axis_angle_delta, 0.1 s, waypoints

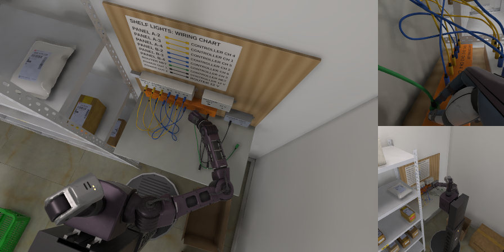R 582 -188 950, 66 -1 -75, 6 100 4, 3, tips 13 28 105, 14 49 106, 6 37 55, -8 36 49, -18 35 44. Base. Camera 170 -274 1977, 31 10 -94, 31 -95 1

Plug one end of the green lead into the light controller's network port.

position: 0.5 -0.1 0.1; rotation: 0.01 -0.10 1.00 2.7; gripper: 0.0; thumb: 0.1 1.1 -0.3; index: 0.1 -1.0 -0.4; middle: 0.0 0.0 0.0; little: 0.0 0.0 0.0
base: 0.0 0.0 0.1
